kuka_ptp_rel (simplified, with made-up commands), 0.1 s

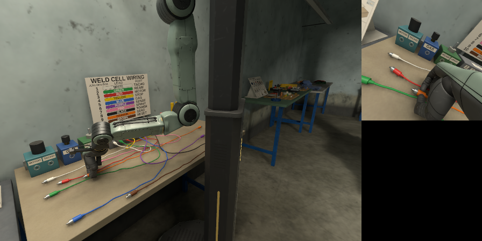R joints -44 -10 100 -34 -75 82, 434 197 3, 7 12 -99, 86 -51 0, 1, tips 23 38 128, 25 64 131, 8 53 77, -13 50 69. Torso joints 773. Base. Camera -198 664 458, 36 -88 -30, -93 -37 -3

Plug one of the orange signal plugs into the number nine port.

PTP_REL {A1 1.74, A2 -0.92, A3 3.89, A4 0.84, A5 -2.60, A6 -1.48}
GRIP(0.0)
SET_thumb({thumb_x 0.1, thumb_y 1.1, thumb_z -0.2})
SET_middle({middle_x 0.0, middle_y 2.0, middle_z -0.4})
SET_ring({ring_x 0.0, ring_y 1.9, ring_z -1.6})
